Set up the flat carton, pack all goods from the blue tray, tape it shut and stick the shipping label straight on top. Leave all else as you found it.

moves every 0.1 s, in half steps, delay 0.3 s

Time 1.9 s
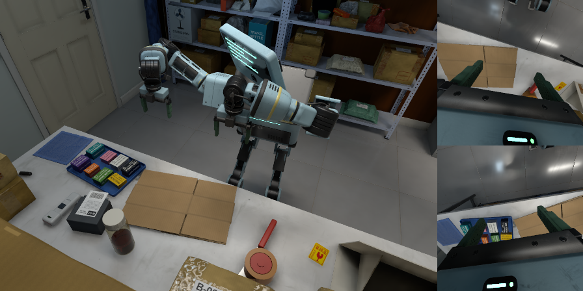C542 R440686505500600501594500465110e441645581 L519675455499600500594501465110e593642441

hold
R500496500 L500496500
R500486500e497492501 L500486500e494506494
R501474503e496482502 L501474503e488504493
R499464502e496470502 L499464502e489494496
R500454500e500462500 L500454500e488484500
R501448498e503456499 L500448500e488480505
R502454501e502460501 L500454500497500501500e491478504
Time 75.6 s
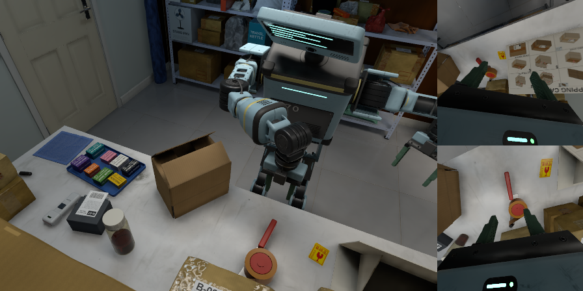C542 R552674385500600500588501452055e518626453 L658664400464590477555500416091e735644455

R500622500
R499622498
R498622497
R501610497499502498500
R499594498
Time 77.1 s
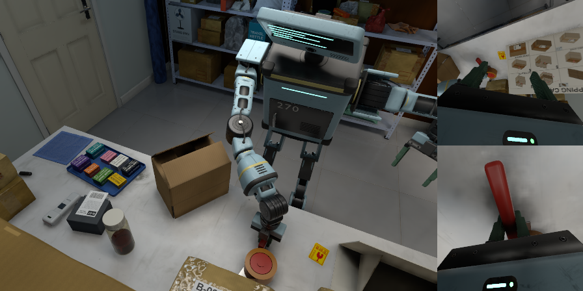C542 R552742384500600500586500449021e526664453 L658664400465591477555500416091e735644455

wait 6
Re504484495
Re504472492
Re506472491
Re504476492
Re507476493
Re510476493
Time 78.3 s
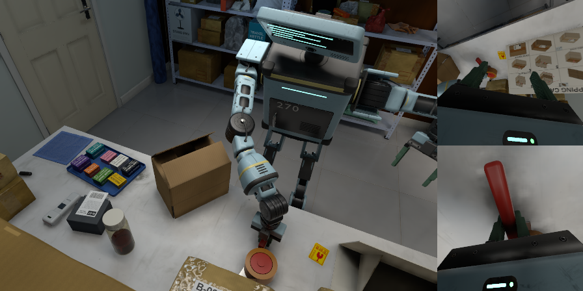C542 R552742384500600500586500449021e527661453 L658664400465591477555500416091e735643455

Re512476492
Re512478492
Re513478494
Re516480495
Re517482496
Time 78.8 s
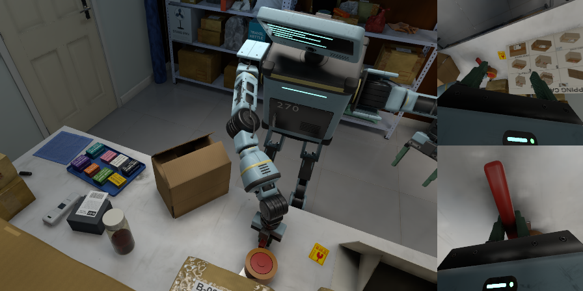C542 R552743385500600501586500449021e529655451 L658664400465591477555500416091e735644455

R501498497
hold
hold
R499496498
R499482498
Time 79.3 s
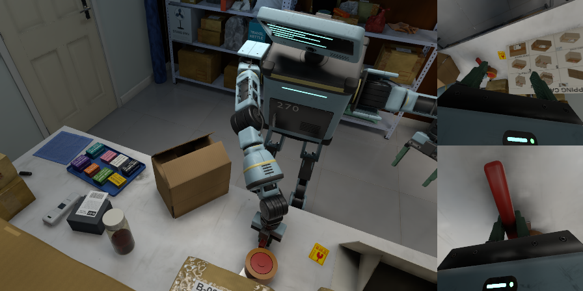C542 R552743385500600501586500449021e533651450 L658664400465591477555500416091e735643455

R500460500
R499430498e466448499
R501406497e455446504
R503386493496502498500e452442508
R507378488492504496500
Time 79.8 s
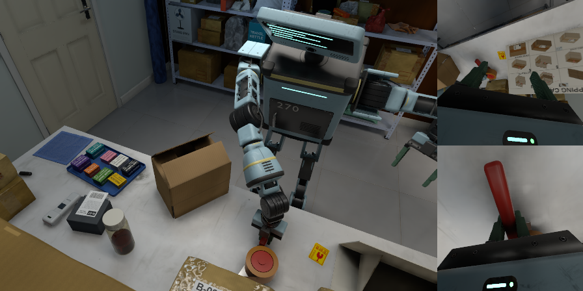C542 R552737385500600501586501449021e531648449 L658664400465591477555500416091e735643455

R518376473483510489500
R532380457475516480500
R545382444467522469500
R550382438461526459500
R549380444461530452500
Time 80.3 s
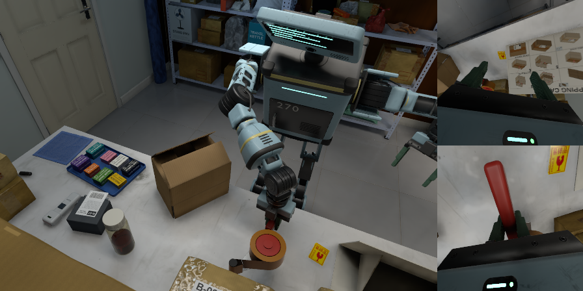C542 R555707380506600493583491445021e521631451 L658664400464591477555500416091e735644455

R546376453465530447500e453462526
R536374467470530441500e449468529 Le502502499
R522370476474530438500
R504372488476532439500
R489378498481532438500
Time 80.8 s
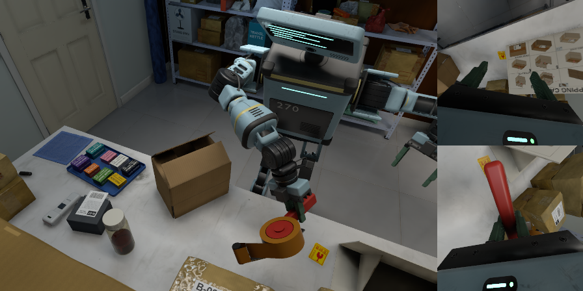C542 R567675366538583459553444436021e512620456 L658664400465591477555500416091e735644455

R468382507482532437500
R451388513485532438500
R428400521487532441500
R411410528489534443500
R394424532490536444500
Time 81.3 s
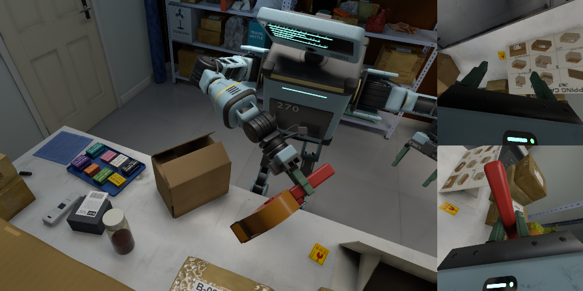C542 R565643365559543432491420441021e495614467 L658664400464591477555500416091e735644455

R383436537492536448500e460454581
R374454538492536452500
R368466539495536456500
R367474542494534458500e446522574
R367482545493534461500e440546573
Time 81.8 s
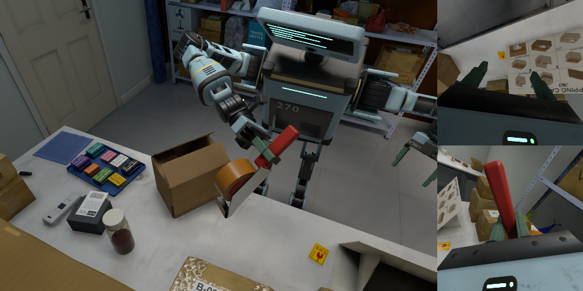C542 R538622373546509412434436460021e481602488 L658664400464591477555500416091e735644455

R368494547493536464500e445554572
R370498550494534466500e453558570
R369500553494534466500e461554569
R374502552492532467500e471546565
R403504542493524476500e479538552
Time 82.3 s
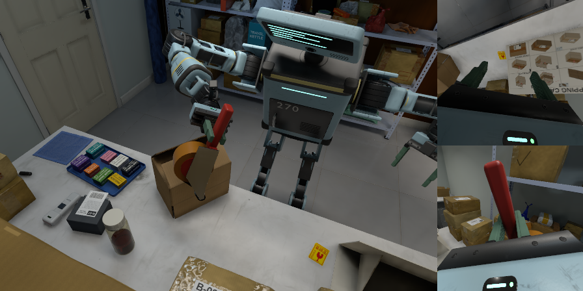C542 R502618385514493401406466489021e467608508 L658664400465591477555500416091e735644455

R437500528495516484500e486532533
R470500513497510492500
hold
hold
hold
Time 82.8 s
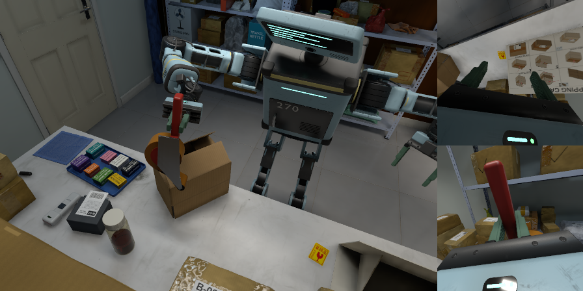C542 R476619396489488401401490513021e460620524 L658664400465591477555500416091e735644455

hold
B499498501
B498496502
B497493504
B496489506
B495486509
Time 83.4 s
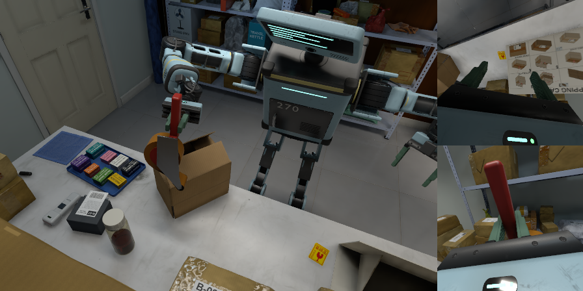C542 R476619396488488401401490513021e460620524 L658664400465591477555500416091e735644455

B493484510
B492481512
B491479513
B490476515
B489474516
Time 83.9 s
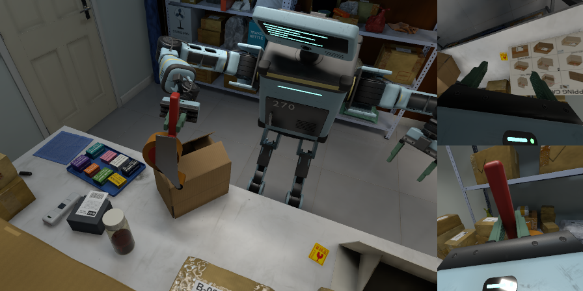C542 R475619397491488401401490510021e455620525 L656664406465591476557500418091e732644463

B489471517
B488469518
B487467520
B486466521
B486464522
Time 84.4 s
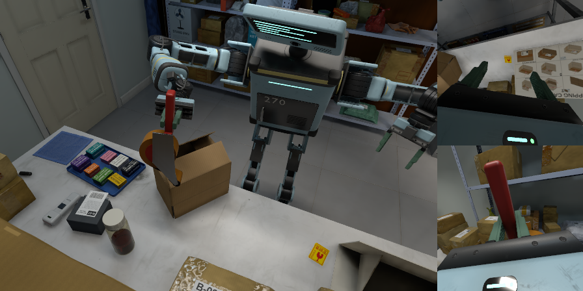C542 R472619400497488401401490505021e445620526 L653664419467591474562500421091e725644481

B485463523
B485462524
B484461524
B484460524
B484460524
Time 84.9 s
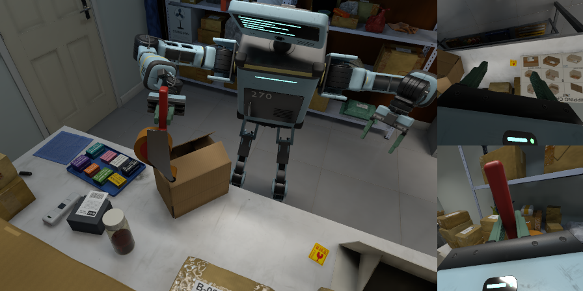C542 R467619404505488401401490496021e427620528 L645664439469591471568500427091e710644510

B484459525
B484459525
B484460524
B484460524
B485461524
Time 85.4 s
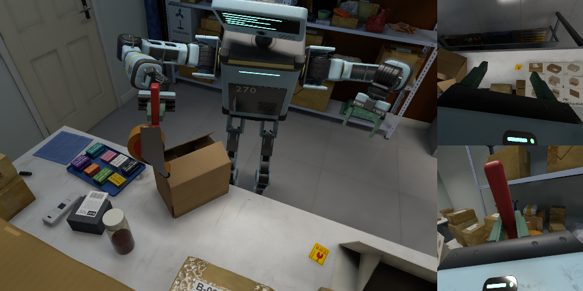C542 R461619408513488402401490488021e414620528 L636664458471591468574500433091e697644531

B485462523
B485463522
B486464522
B487466521
B487468520
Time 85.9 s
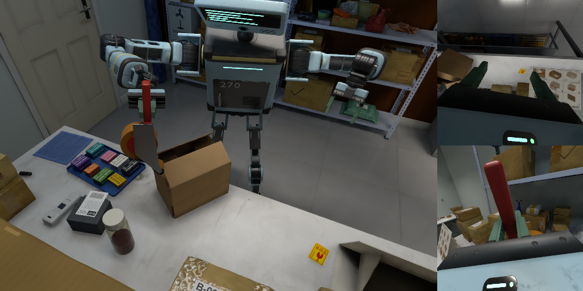C542 R455619411522488403403490479021e397620526 L625664477474591466580500440091e679644555

B488470518
B489472517
B489474516
B490477514
B491479513
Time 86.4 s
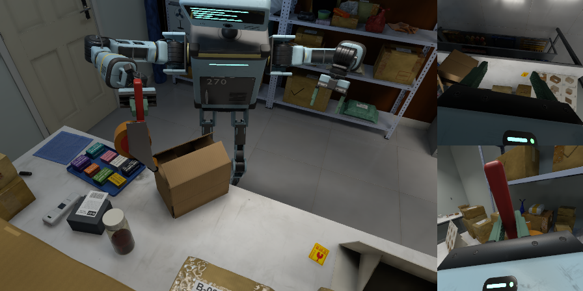C542 R450619414530488405405490471021e383620524 L614664492477591464584500446091e662644574

B493482511
B494485509
B495488507
B496491506
B497494504
